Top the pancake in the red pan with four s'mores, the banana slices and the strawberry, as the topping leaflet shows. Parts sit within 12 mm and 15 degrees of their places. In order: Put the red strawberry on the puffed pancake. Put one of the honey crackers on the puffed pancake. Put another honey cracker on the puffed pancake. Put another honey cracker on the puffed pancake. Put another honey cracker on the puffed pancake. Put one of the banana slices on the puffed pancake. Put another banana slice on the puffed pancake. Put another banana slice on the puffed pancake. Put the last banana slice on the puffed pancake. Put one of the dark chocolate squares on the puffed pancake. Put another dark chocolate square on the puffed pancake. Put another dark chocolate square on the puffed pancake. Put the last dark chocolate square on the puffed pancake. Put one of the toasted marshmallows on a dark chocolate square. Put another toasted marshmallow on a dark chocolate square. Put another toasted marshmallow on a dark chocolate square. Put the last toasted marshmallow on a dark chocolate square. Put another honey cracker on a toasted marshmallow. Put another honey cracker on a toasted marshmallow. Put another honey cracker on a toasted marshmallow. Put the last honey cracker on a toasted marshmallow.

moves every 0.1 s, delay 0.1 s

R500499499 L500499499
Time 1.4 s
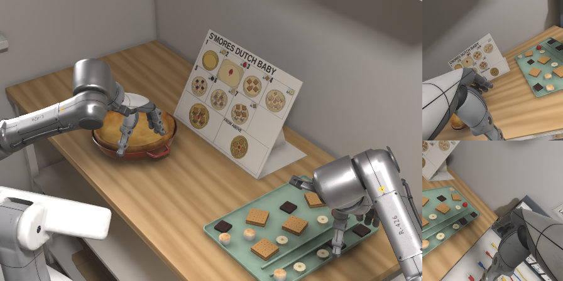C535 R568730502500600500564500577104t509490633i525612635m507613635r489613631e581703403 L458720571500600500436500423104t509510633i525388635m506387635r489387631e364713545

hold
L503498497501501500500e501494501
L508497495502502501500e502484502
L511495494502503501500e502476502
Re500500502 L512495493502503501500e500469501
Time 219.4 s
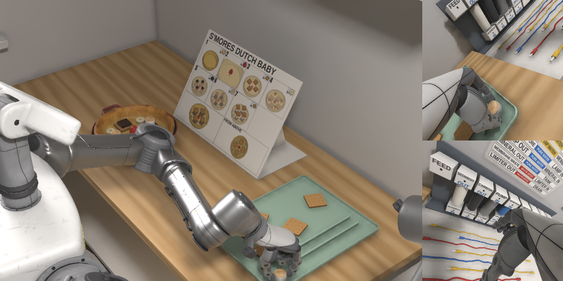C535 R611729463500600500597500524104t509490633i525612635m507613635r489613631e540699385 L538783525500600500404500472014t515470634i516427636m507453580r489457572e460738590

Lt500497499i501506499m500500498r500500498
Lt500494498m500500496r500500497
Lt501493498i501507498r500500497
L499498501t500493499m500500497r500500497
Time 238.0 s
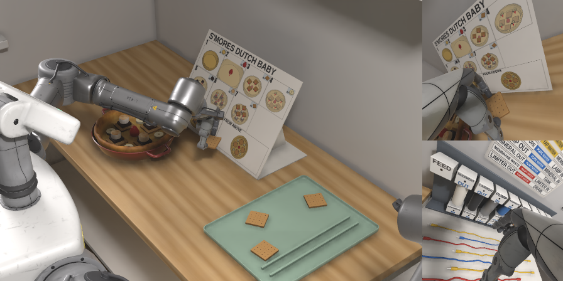C535 R611729463500600500597500524104t509490633i525612635m507613635r489613631e540699385 L495761632500600500467500406028t514481623i517420623m507453572r489455564e397709624

L464500540500494500500
L464499540500494500500
L464499540501494500500e474483498
L464499540501494500500
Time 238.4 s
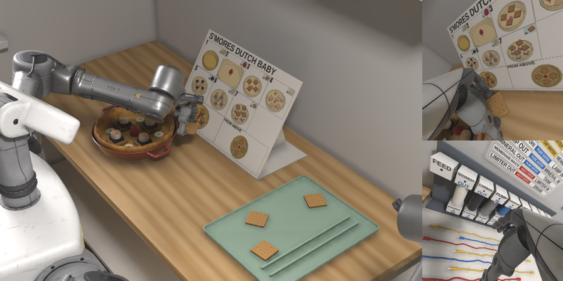C535 R611729463500600500597500524104t509490633i525612635m507613635r489613631e540699385 L480761650500600499475499403028t514481623i517420623m507453572r489455564e383703624

L464500540500494500500
L464501540500495500500
L465503539501496500500
L468506536501497500500
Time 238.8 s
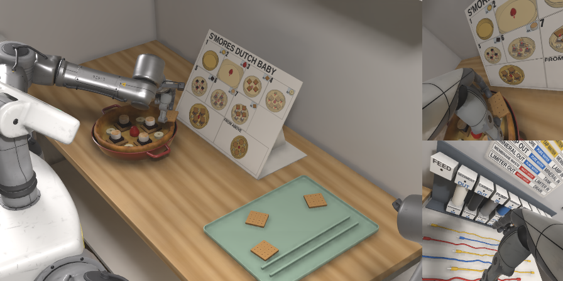C535 R611729463500600500597500524104t509490633i525612635m507613635r489613631e540699385 L464762667500600499483499402028t514481623i517420623m507453572r489455564e373696622

L472510530
L478514523
L486518514501499499500
L494519505
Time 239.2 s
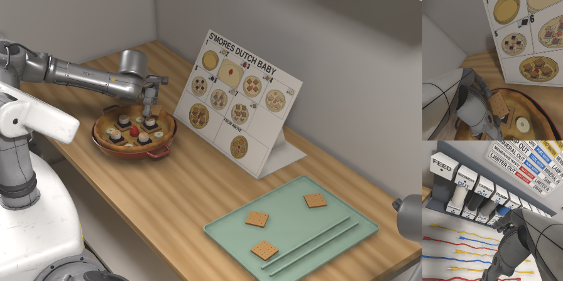C535 R611729463500600500597500524104t509490633i525612635m507613635r489613631e540699385 L452766680499600500485499401028t514481623i517420623m507453572r489455564e368695620

L499516500
L500510498500500500500t501497499
L499505498t500499500i500501500
Lt500500501i500499500
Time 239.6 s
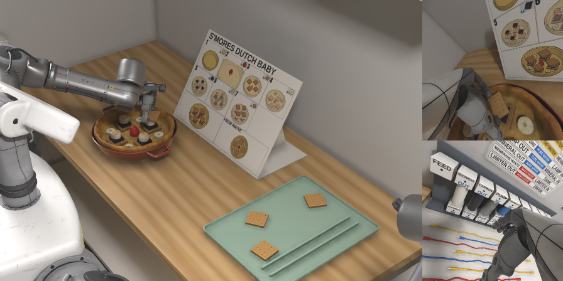C535 R611729464500600500597500524104t509490633i525612635m507613635r489613631e540699385 L451773682500600500486500401028t514481623i517420623m507453572r489455564e368698621

Lt500501501
L500498499t500501502i500499500
Lt500501501i500499500
Lt499506504i500497502
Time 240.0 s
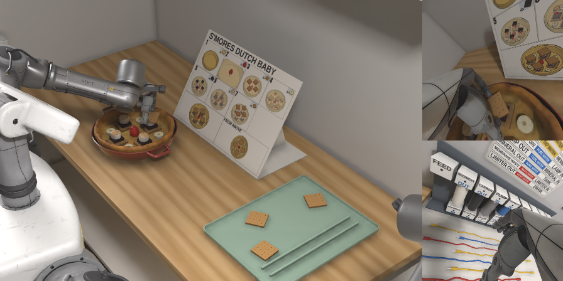C535 R611729463500600500597500524104t509490633i525612635m507613635r489613631e540699385 L451774682500600500486500401030t514482625i517418623m507453572r489455564e368698621

Lt499503503
Lt500500501i500497503m500500502r500501502
Lt500499499m500500505r500501504
Lt500500498m500500506r500501505
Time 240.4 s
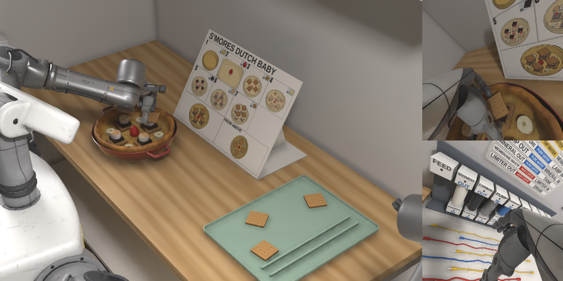C535 R611729463500600500597500524104t509490633i525612635m507613635r489613631e540699385 L451774682500600500486500401035t513485628i517415626m507453572r489455564e368698621

Lm500500505r500501505
Li499500500
Lm500500502r500500502
hold
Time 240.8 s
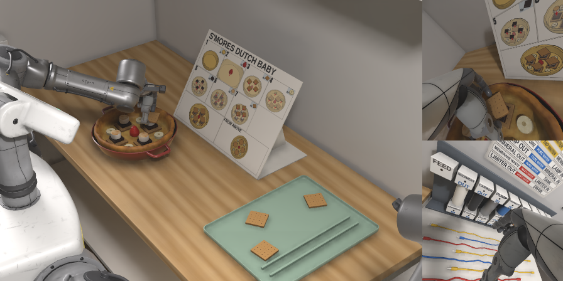C535 R611729463500600500597500524104t509490633i525612635m507613635r489613631e540699385 L451774682500600500486500401035t513485626i516414627m507453580r489457571e368698621

hold
hold
L500499498
hold
L500498498
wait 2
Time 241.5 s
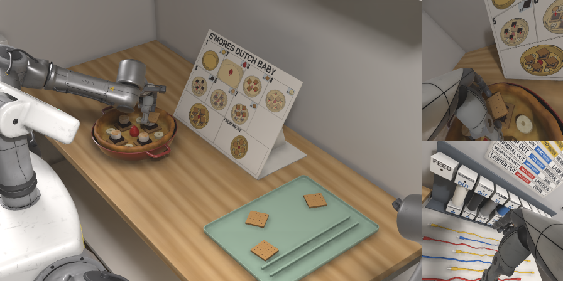C535 R611729463500600500597500524104t509490633i525612635m507613635r489613631e540699385 L451774682500600500486500401035t513485626i516414627m507453580r489456571e368698621

L499499499
L499494499
L500484498
L505476490
L513472475500501500500
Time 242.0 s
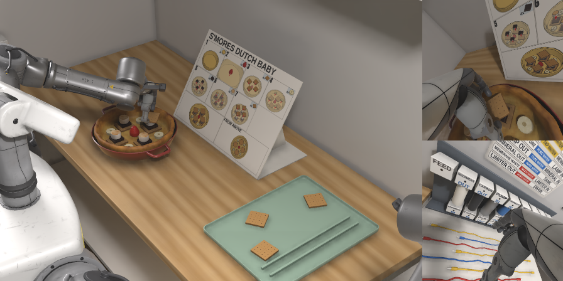C535 R611729464500600500597500524104t509490633i525612635m507613635r489613631e540699385 L452770681500600500486500401036t513485626i516414627m507453580r489456571e367696620

L520475463500502500500e506492501
L525484455500504500500e509497502
L527492452500506501500
L527497451499507501500
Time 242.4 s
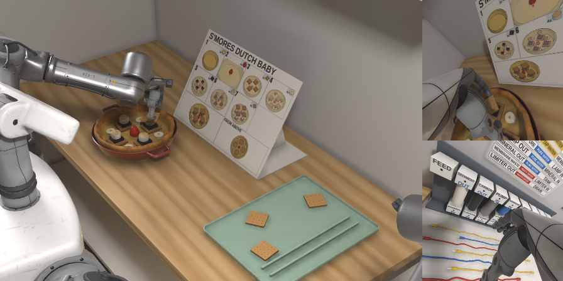C535 R611729463500600500597500524104t509490633i525612635m507613635r489613631e540699385 L460762668501600500483501401036t513485626i516414627m507453580r489456571e368693620

L528498451499508500500
L527500450499508500500
L527500450500508500500i500499501
L528500451500508500500
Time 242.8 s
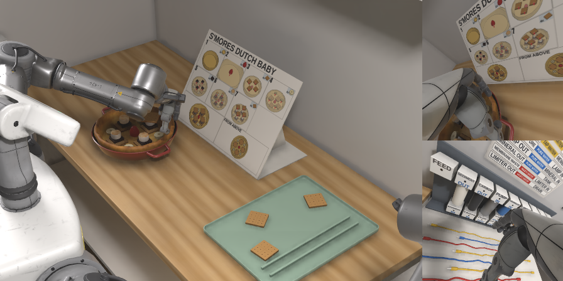C535 R611729463500600500597500524104t509490633i525612635m507613635r489613631e540699385 L472761647500600500472500404036t513485626i516414627m507453580r489456571e374698622

L528499451499508500500
L527499451499508500500e533517503
L527500451499508500500e534516502
L527499452500508500500
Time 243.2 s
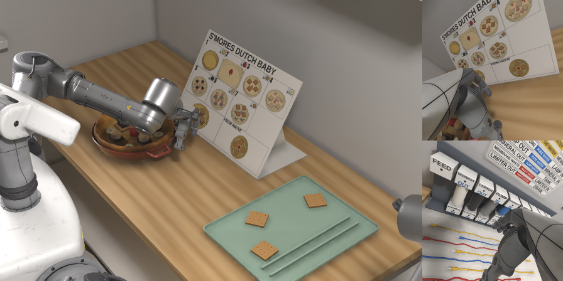C535 R611729463500600500597500524104t509490633i525612635m507613635r489613631e540699385 L484761627500600500461500408036t513485626i516413628m507453580r489456571e386705624

L527500451500508500500
L527499451499508500500
L527499452499508500500
L527499452500508500500e547512491
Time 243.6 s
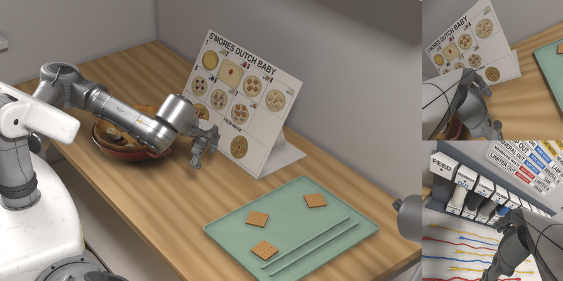C535 R611729463500600500597500524104t509490633i525612635m507613635r489613631e540699385 L496761606500600500451500413036t513485626i516413628m507453580r489456571e402713624

L526500451500508500500
L526499452500508500500
L526499452499508500500
L527500452499508500500
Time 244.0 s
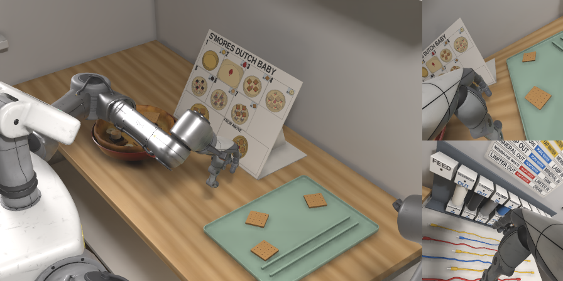C535 R611729463500600500597500524104t509490633i525612635m507613635r489613631e540699385 L508761586500600501441500419036t513485626i516413628m507453580r489456571e422719619

L527501452500508500500e546507478
L526503452500508500500e544506476
L525507453500506499500e540509474
L525513454499505499500e537512472
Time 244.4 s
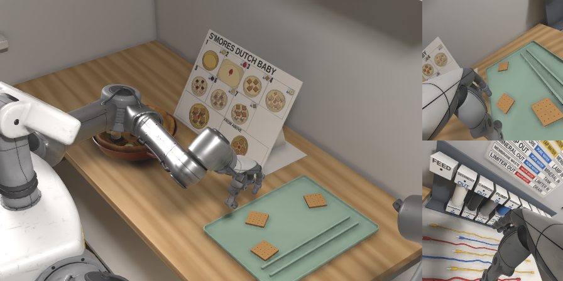C535 R611729463500600500597500524104t509490633i525612635m507613635r489613631e540699385 L521762565499600501432500427036t513485626i516413628m507453580r489456571e442722610

L521520462
L513529475
L506530487500501499500
L501524496
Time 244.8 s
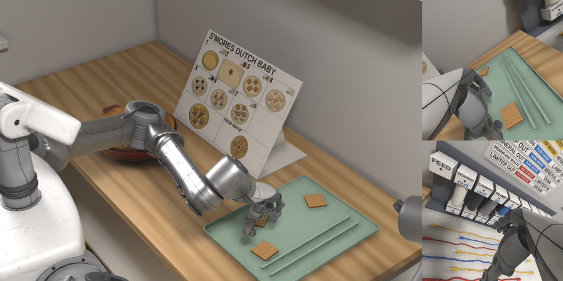C535 R611729463500600500597500524104t509490633i525612635m507613635r489613631e540699385 L530770549499600500429500430036t513485626i516413628m507453580r489456571e454729599

L499514500
L498506501
L498501501
hold
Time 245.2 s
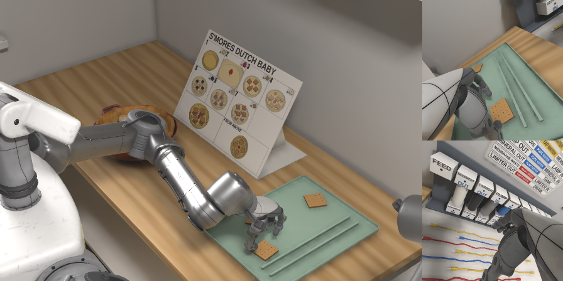C535 R611729463500600500597500524104t509490633i525612635m507613635r489613631e540699385 L531778548500600500428500430036t513485626i516413628m507453580r489456571e454733598

hold
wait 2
L498499501
hold
hold
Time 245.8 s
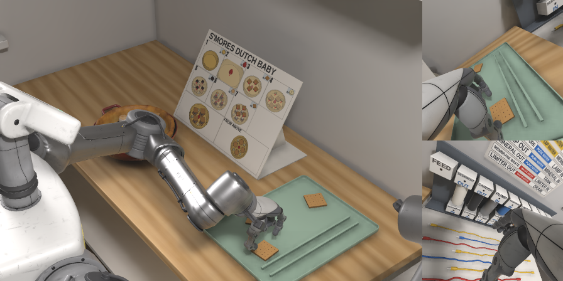C535 R611729463500600500597500524104t509490633i525612635m507613635r489613631e540699385 L531778548500600500428500430036t513485626i516413628m507453580r489456571e454733598

L499499501
hold
L499500501
L498504500
L498509500
L499512500
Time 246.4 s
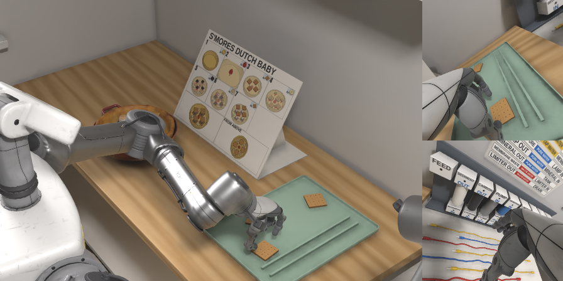C535 R611729463500600500597500524104t509490633i525612635m507613635r489613631e540699385 L530779548500600500428500430036t513485626i516413628m507453580r489456571e453734598

L499513501e499504499
L498512500
L498509500
L498506500
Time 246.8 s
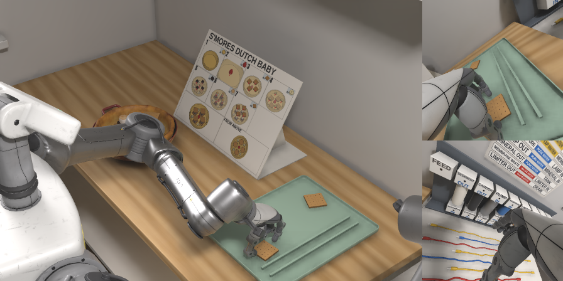C535 R611729463500600500597500524104t509490633i525612635m507613635r489613631e540699385 L531784549500600500428500430036t513485626i516413628m507453580r489456571e453736598

L499503501
L499503501
Lt500500501
Li501500500
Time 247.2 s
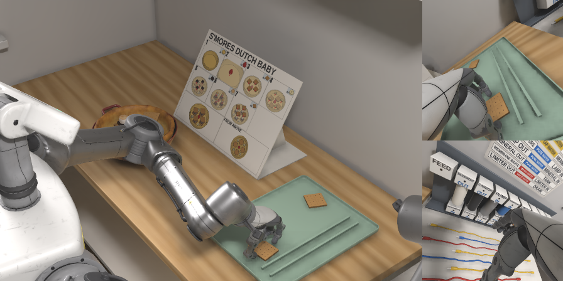C535 R611729463500600500597500524104t509490633i525612635m507613635r489613631e540699385 L531785549501600501428501430036t513486626i516413627m507453580r489456571e452736597

Lt501496497i501503497
Lt502493496i501507496
Lt502490497i500505497
Li500504499
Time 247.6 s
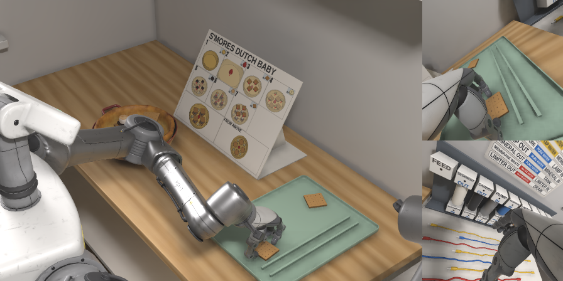C535 R611729463499600500597500524104t509490633i525612635m507613635r489613631e540699385 L531786549500600500428500430029t514481623i517418624m507453580r489456571e452737597

Lt499502503i500502500
Lt499501503i501504500m500500497r500500497
L498499500t499501502
L498499500t499499500i500504498m500500496r500500497
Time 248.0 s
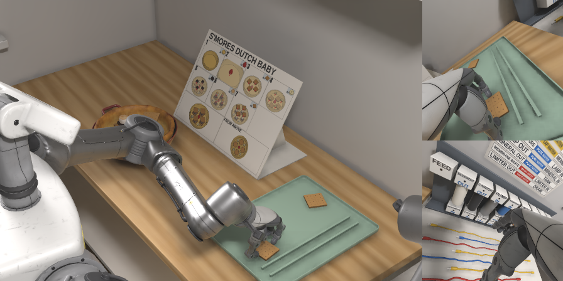C535 R611729463500600500597500524104t509490633i525612635m507613635r489613631e540699385 L531786549500600500428500430028t514480625i517418624m507453578r489456569e452737597

L498497500m500500497r500500497
L499493500t500497498i500504499m500500497r500500497
L499489500t500496498m500500497r500499497
L499487500i500503500m500500497
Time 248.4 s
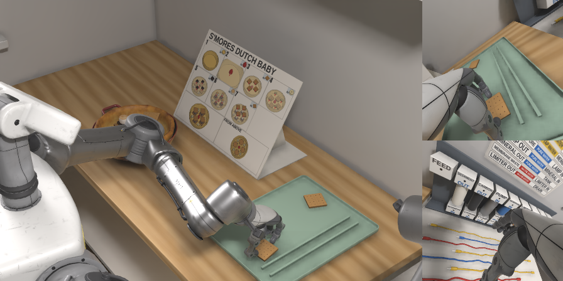C535 R611729463500600500597500524104t509490633i525612635m507613635r489613631e540699385 L530784548500600500428500430027t514480624i517421623m507453574r489456565e452736598

L499486500t500497499
L499486501
L498489501
Li500504499
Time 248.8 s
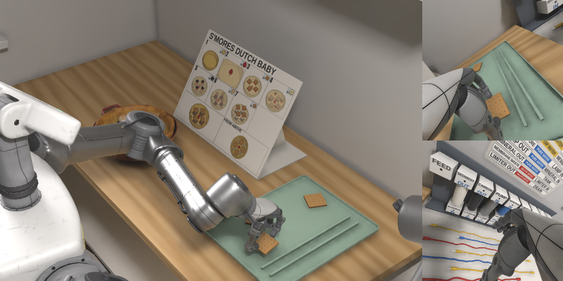C535 R611729463500600500597500524104t509490633i525612635m507613635r489613631e540699385 L530779548500600500428500430027t515480623i517421623m507453572r489455564e453734598

L499497500
hold
hold
L499490501e503492501
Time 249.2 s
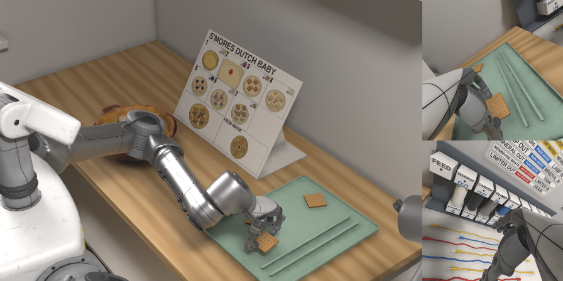C535 R611729463500600500597500524104t509490633i525612635m507613635r489613631e540699385 L530778548500600500428500430027t514481623i517422623m507453572r489455564e453733598

L498480502e503487503
L492469509e497483510
L485464519e488479518
L477470531499503500500
